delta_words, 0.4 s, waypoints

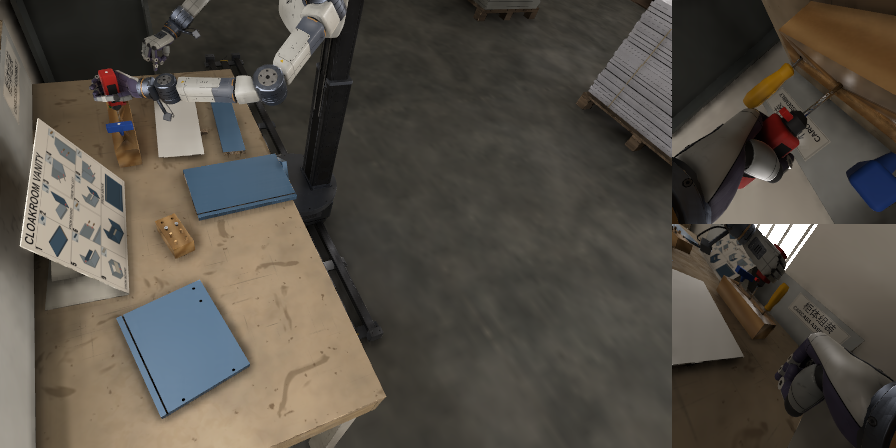R -556 949 1479, -23 90 -38, -47 -44 -77, 0, tips 21 43 81, 18 44 123, 6 44 75, -10 41 66, -23 39 60. L -613 851 1120, -83 10 -55, 54 -15 -83, 0, tips 15 -36 122, 21 -57 122, 5 -46 121, -12 -55 122, -28 -57 109. Base. Camera 1888, 13 76 63, 99 -16 0

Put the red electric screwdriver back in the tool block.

R right 0t501501500i500501500m500499500r500500501l500500500 L down 31 tipaway 0 close 1t500476490i500509497m500500500r500500500l501502500 B500500500
